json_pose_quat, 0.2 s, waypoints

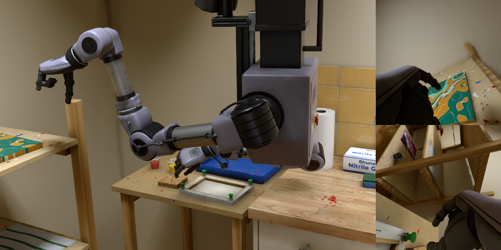R 433 -346 85, 57 -35 -75, 66 73 16, 15, tips 15 26 125, 22 68 126, 5 43 74, -11 40 66, -27 38 59. L 632 169 521, 34 -6 -94, -94 -4 -34, 59, tips 15 4 124, 25 -97 125, 5 -43 74, -11 -40 66, -27 -38 60. Base. Camera -187 1418 837, 30 -91 -29, -95 -30 -4
{"right": {"position": [0.433, -0.346, 0.085], "rotation": [0.352, 0.363, 0.861, -0.057], "gripper": 0.015, "thumb": [0.015, 0.026, 0.125], "index": [0.022, 0.068, 0.126], "middle": [0.005, 0.043, 0.074], "ring": [-0.011, 0.040, 0.066], "little": [-0.027, 0.038, 0.059]}, "left": {"position": [0.632, 0.169, 0.521], "rotation": [0.098, -0.706, 0.686, -0.146], "gripper": 0.059, "thumb": [0.015, 0.004, 0.124], "index": [0.025, -0.097, 0.125], "middle": [0.005, -0.043, 0.074], "ring": [-0.011, -0.040, 0.066], "little": [-0.027, -0.038, 0.060]}, "base": [0.000, 0.000, 0.000]}

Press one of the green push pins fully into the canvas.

{"right": {"position": [0.436, -0.342, 0.086], "rotation": [0.242, 0.332, 0.909, -0.071], "index": [0.022, 0.067, 0.126], "middle": [0.005, 0.044, 0.073]}, "left": {"position": [0.632, 0.168, 0.521]}}
